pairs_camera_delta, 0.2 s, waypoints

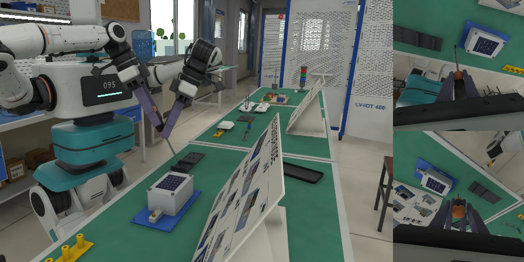R -118 -35 846, 43 86 29, -5 -29 95, 48. L -93 4 859, -44 87 23, 7 29 -96, 26. Base. Camera 427, 1 -96 -29

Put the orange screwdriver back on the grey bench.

R: position x=-4 y=-8 z=-2 rotation rx=+0.1 ry=+0.5 rz=+0.0 | L: position x=+0 y=-1 z=+0 rotation rx=-0.2 ry=+0.6 rz=+0.0 grip=-26
